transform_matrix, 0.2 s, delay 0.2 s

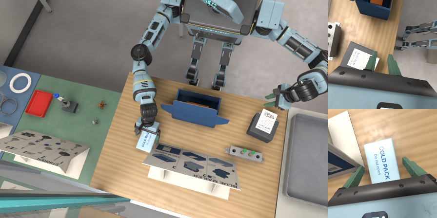R 762 -202 30, 44 -2 -90, -6 -100 -1, 108. L 458 341 176, 0 -47 -88, -100 -1 0, 30. Base. Camera 1000 63 1337, -30 -16 -94, -29 95 -7
right matrix: 0.897 -0.062 0.437 0.762 -0.060 -0.998 -0.018 -0.202 0.437 -0.010 -0.899 0.030; gripper: 0.108
left matrix: 0.008 -1.000 0.004 0.458 -0.881 -0.009 -0.473 0.341 0.473 0.000 -0.881 0.176; gripper: 0.030
base: 0.000 0.000 0.000

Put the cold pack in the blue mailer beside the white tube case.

right matrix: 0.901 -0.060 0.430 0.762 -0.057 -0.998 -0.020 -0.201 0.431 -0.007 -0.902 0.019; gripper: 0.068
left matrix: 0.008 -1.000 0.004 0.458 -0.881 -0.009 -0.473 0.341 0.473 0.000 -0.881 0.177
